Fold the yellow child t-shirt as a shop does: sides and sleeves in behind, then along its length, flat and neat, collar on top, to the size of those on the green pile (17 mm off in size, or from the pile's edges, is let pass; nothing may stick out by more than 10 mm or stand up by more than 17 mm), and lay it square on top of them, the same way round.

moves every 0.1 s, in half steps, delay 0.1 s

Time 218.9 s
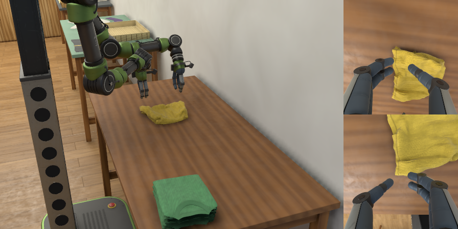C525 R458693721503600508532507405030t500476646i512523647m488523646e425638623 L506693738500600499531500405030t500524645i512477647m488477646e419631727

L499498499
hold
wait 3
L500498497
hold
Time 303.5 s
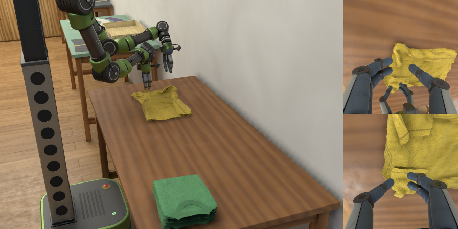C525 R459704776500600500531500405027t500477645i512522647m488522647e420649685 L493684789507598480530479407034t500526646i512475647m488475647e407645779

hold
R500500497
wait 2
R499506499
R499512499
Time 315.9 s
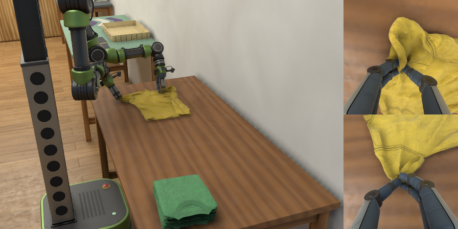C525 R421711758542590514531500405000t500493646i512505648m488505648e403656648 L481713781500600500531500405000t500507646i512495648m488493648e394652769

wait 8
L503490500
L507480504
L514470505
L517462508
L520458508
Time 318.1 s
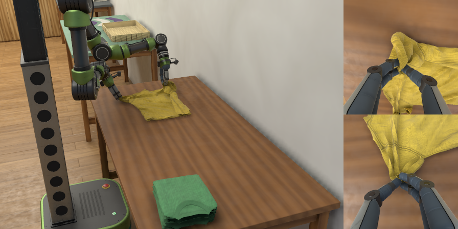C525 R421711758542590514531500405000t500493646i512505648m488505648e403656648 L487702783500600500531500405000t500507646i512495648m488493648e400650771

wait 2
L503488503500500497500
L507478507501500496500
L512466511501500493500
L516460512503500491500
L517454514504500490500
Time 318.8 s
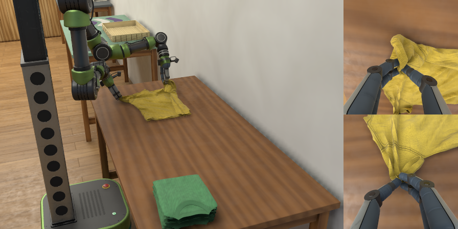C525 R421711758542590514531500405000t500493646i512505648m488505648e403656648 L488700784502600500531500405000t500507646i512495648m488493648e400649772

L520448516504500490500
L520444519505500489500
L522440521504500487500
L520438519504500487500
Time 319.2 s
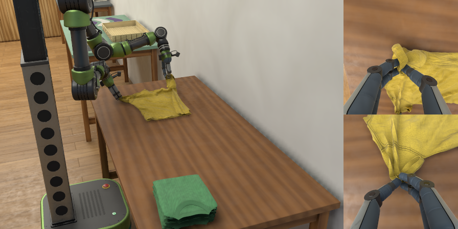C525 R421711758542590514531500405000t500493646i512505648m488505648e403656648 L492691788508600503531500405000t500507646i512495648m488493648e402649773

L522436518504500487500
L520438519504500487500
L519440518504500487500
L516442518504500487500
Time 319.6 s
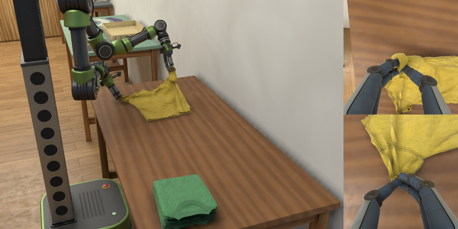C525 R421711758542590514531500405000t500493646i512505648m488505648e403656648 L495682791515599505531500405000t500507646i512495648m488493648e404648774

L515444517504500487500
L513448515505500489500i500513494
L512452514504500490500
L510458510503500491500
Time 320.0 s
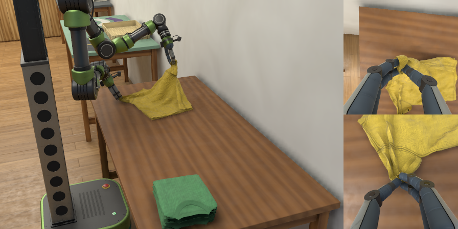C525 R421711758542590514531500405000t500493646i512505648m488505648e403656648 L498672794522597507531500405000t500507646i512495648m488493648e406647776

L509466508501500493500
L504476504
hold
L500494500501500499500
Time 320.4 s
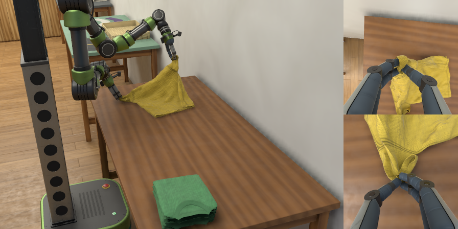C525 R421711758542590514531500405000t500493646i512505648m488505648e403656648 L500667795526596508531500405000t500507646i512495648m488493648e407646777

hold
L499498499
hold
hold
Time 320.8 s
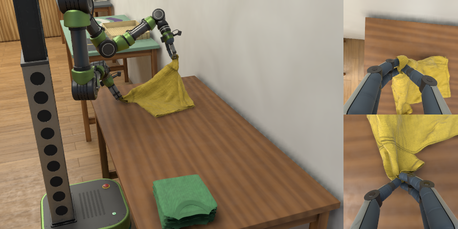C525 R421711758542590514531500405000t500493646i512505648m488505648e403656648 L500667796526596508531500405000t500507646i512495648m488493648e407646777

hold
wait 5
R497498497 L501502499
L503508497
L507512496
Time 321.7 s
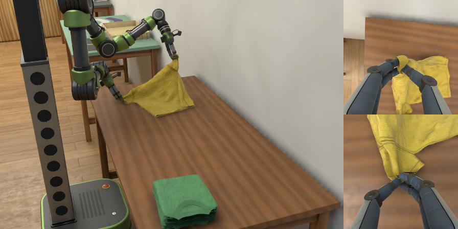C525 R421711758542590514531500405000t500493646i512505648m488505648e403656648 L500667796526596508531500405000t500507646i512495648m488493648e407646777

R497498497 L508516494
R497496497499500501500 L510518493500500503500
R498496496 L510522493
R498496496 L511524491
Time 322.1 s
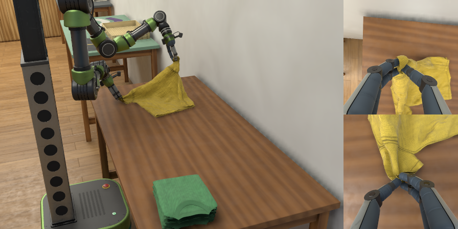C525 R420711758541590514531500405000t500493646i512505648m488505648e403656647 L502670795525596508531500405000t500507646i512495648m488493648e407646776

R498496493 L512528490499500501500
R497496492 L514532488499500501500
R498496490499500501500 L517536485
R498496487 L518540484499500504500
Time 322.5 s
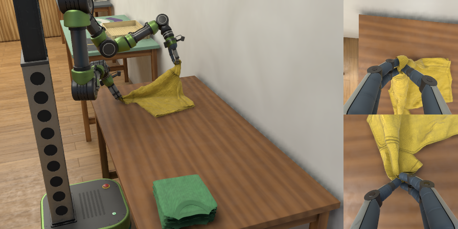C525 R420710757541590513531500405000t500493646i512505648m488505648e403656647 L504675794524597508531500405000t500507646i512495648m488493648e408645776

R500496486500500503500 L519544480
R501498482 L522550477499500504500
R501498482 L522554474499500504500
R501498479499500501500 L523556472
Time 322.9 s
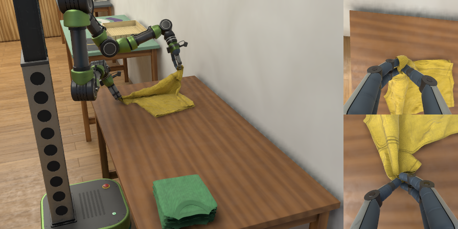C525 R421710755540591513531500405000t500493646i512505648m488505648e402655645 L508683791522597507531500405000t500507646i512495648m488493648e410645775

R502498477 L523558470499500504500
R501500476 L523558467499500504500
R502502477 L522556465499500504500
R502504477 L520554467499500504500
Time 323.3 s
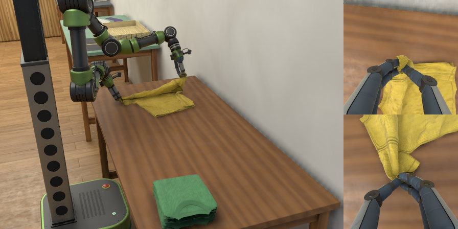C525 R421710751539591513531500405000t500493646i512505648m488505648e402655642 L512692786519598506531500405000t500507646i512495648m488493648e413643774

R502504477 L519552465
R502504477 L516548468499500504500
R502504480501500501500 L515544467
R502506480 L515538470497500503500
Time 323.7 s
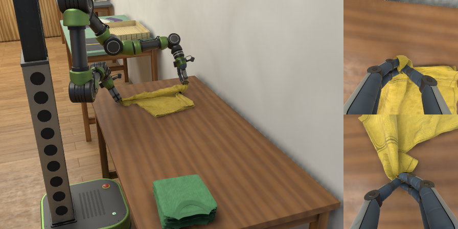C525 R422711748539591513531500405000t500493646i512505648m488505648e402654638 L515702780516599505531500405000t500507646i512495648m488493648e417641773

R504506481 L512538473
R502506483 L511534474499500501500
R504506484 L509530476500500503500
R502506486 L508526477
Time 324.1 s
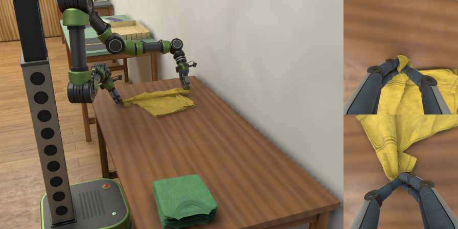C525 R422712745538591513531501405000t500493646i512505648m488505648e401654635 L517708776514599505531500405000t500507646i512495648m488493648e420639772

R501504487 L507522481
L504514487499500501500
L501506493
hold
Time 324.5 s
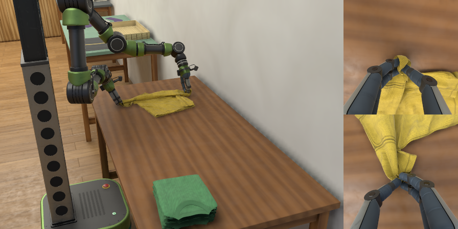C525 R423713743538591513531501405000t500493646i512505648m488505648e401653634 L519711773513599504531500405000t500507646i512495648m488493648e423637771

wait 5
R499500501 L497500500
hold
hold
hold
Rm500487494 Li500512494m500512494
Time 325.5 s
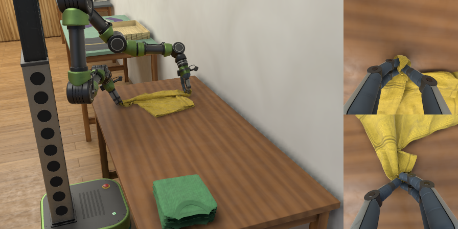C525 R423713744538591513531500405000t500493646i512505648m488505648e401654634 L518711773513599504531500405000t500507646i512495648m488493648e423637771

Rt500508495i500494496m500494496 Lt500492495i500506496m500506496
Rt500494498i500507498m500507498 Lt500506498i500493498m500494498
Rt500485499i500516499m500515499 Lt500515499i500484499m500486499
Rt500483501i500518500m500517500 Lt500517500i500483500m500485500
Rt500487501
Rt500495500i500506500m500506500 Lt500506500i500494500m500495500
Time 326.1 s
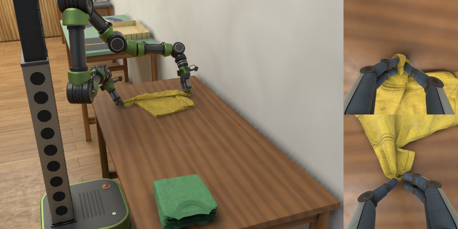C525 R423713744538591513531500405017t500482645i512516646m488516647e401654634 L518711773513599504531500405017t500518645i512484646m488483646e423637771

Lt500501500
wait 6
R497498500 L500496500
R494490500499500501500 L499490501
R490480499 L500480503
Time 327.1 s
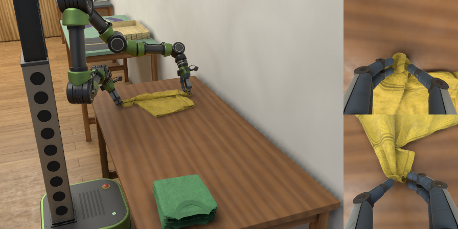C525 R423713744538591513531500405028t500477645i512522646m488522647e401654634 L518711773513599504531500405028t500523645i512478647m488478646e423637771

R489470500499502504500 L500472503500500503500
R489464498497502506500 L500466503
R491458495497500509500 L501460501499500504500
R497454492497500509500 L501458499
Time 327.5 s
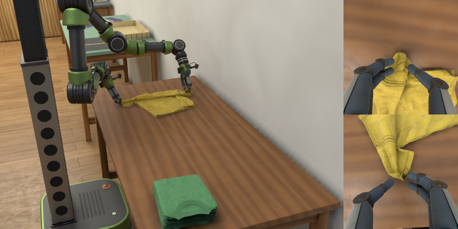C525 R421708743536592512531500405028t500477645i512522646m488522647e401654634 L519707774512599504531500405028t500523645i512478647m488478646e423637771

R507452484496498510500 L503454491499500504500
R519450477495496511500 L499454483499498504500
R537448466493494513500 L498454473499496504500
R552448456493492513500 L496454463497494506500
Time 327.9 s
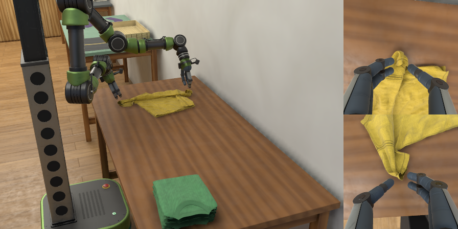C525 R423700741530595510532500405028t500477645i512522646m488522647e400653633 L519700772510599503531500405028t500523645i512478647m488478646e424637771

R569452447492490514500 L494458453497492506500
R580456441491490516500 L494462445497490506500
R591466438491488516500 L492470438497490506500
R599474436491488516500 L492476435497490506500
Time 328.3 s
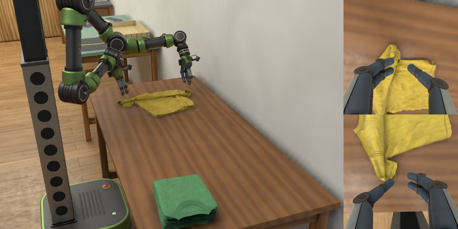C525 R434693732522597507537499407028t500477645i512522646m488522647e394653634 L519694765507600502536500407028t500523645i512478647m488478646e423638768

R600486438492486514500 L492486432496490504500
R600496440492488514500 L492494432497490503500
R594508443492488514500 L494504434499490504500
R592516446493490513500 L494510437499492504500
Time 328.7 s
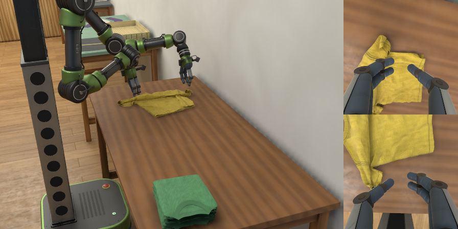C525 R452691721511599504545499410028t500477645i512522646m488522647e392655646 L517692753504600501541499409028t500523645i512478647m488478646e422639763

R585522451495490511500 L494516439499494504500
R581526455495490511500 L494520442497494503500
R574526460496490510500 L494522448497494503500
R567526464495492509500 L494520453
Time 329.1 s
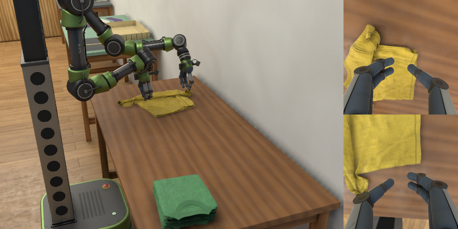C525 R466695714504600502550500413028t500477645i512522646m488522647e399656653 L517695743501600500545500411028t500523645i512478647m488478646e422639760

R558524467496494507500 L495518459499496501500
R550520473497494506500 L495516465500496503500
R533514482 L495512476
R517506491499498501500
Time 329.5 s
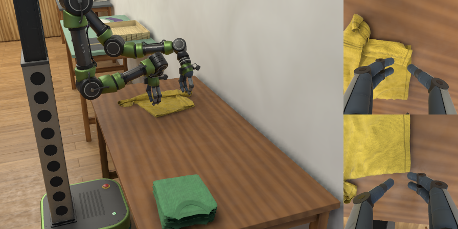C525 R475699709500600501553501415028t500477645i512522646m488522647e406656657 L516698737500600500547500412028t500523645i512478647m488478646e422639757

hold
hold
hold
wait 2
R499508501t500502500i500499500m500498500 L499506501499502499500t500499500i500501500m500501500
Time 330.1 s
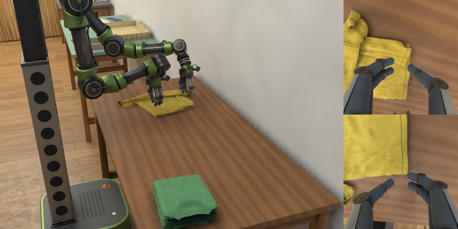C525 R475699709500600500553500415028t500477645i512522646m488522647e407656657 L516698737499600500547500412028t500523645i512478647m488478646e422639757

R499518501500502500500t500506499i500496499m500495499 L497516500499504499500t500495499i500504499m500504499
R499530501500504500500t500502500i500498500m500498500 L497528500500506500500t500498500i500502500m500501500
R499538501t500499500i500500501m500501500 L497536500500508500500t500494498i500505499m500505499
R501542501500506500500i500501501 L499542499500510500500t500501501i500500501m500499501
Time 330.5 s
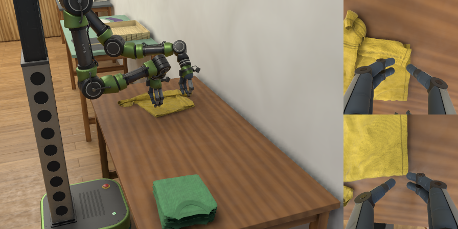C525 R475702709500600500552500415022t500481645i512520646m488519646e407656657 L516700737500600500546500411023t500520645i512480646m488480646e422639757

R501546501500506500500 L499544499500510500500
R501546501499506499500 L499544499501510499500
R500544500500506497500 L497542500501510499500i500499500
R499538501 L497538500500510500500t500501500
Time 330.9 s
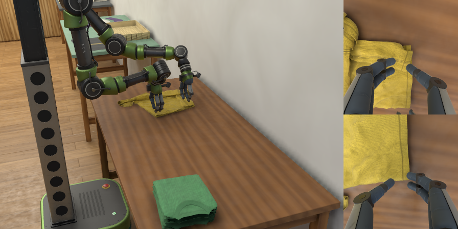C525 R476709709499600500549500413026t500478645i512521647m488521646e406656657 L516708737500600500541500409024t500521645i512480647m488480647e424637757

R499532501500504500500 L497530500499508499500
R499520501 L497520500
R499510501500502500500
hold
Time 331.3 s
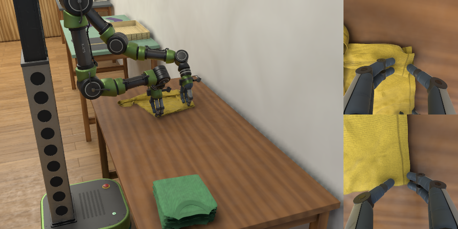C525 R476715709500600500547500412026t500478645i512521647m488521646e406656657 L516713736500600500536500407025t500522646i512480647m488480647e426636757

R497502500
hold
hold
Rt500504500i500495500m500496500 Lt500495500i500505500m500505500
hold
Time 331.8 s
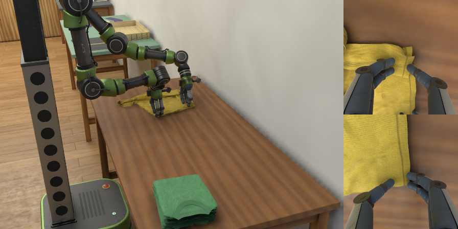C525 R476715709500600500547500412026t500478645i512521647m488521646e406656657 L516714736500600500536500407025t500522646i512480647m488480647e426636757

Ri500495500m500496500 Lt500495500i500505500m500505500
Rt500504500i500495500m500496500 Lt500495500i500505500m500505500
Rt500504500i500495500m500496500 Lt500495500i500505500m500505500
Rt500504500m500496500 Lt500495500i500506500m500505500
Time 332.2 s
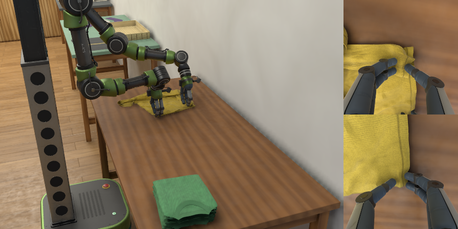C525 R476715709500600500547500412016t500483645i512515646m488516646e406656657 L516714736500600500536500407013t500515646i512485647m488485647e426636757

Rt500504500i500496500m500496500 Lt500495500i500506500m500506500
Rt500504500i500496500m500496500 Lt500495500i500506500m500506500
Rt500504500i500496500m500496500 Lt500495500i500506500m500506500
Rt500504500i500496500m500496500 Lt500495500i500506500m500506500
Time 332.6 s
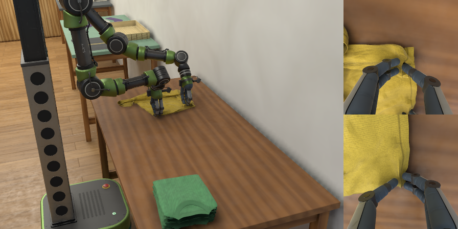C525 R476715709500600500547500412008t500487645i512511646m488512646e406656657 L516714736500600500536500407003t500510646i512490647m488491647e426636757

Rt500504500i500496500m500496500 Lt500495500i500507500m500506500
Rt500504500i500496500 Lt500494500i500507499m500506499
Rt500505500i500496500m500496500 Lt500497499i500504499m500503499
Rt500505500i500495500m500496500 Lt500491496i500508496m500508497
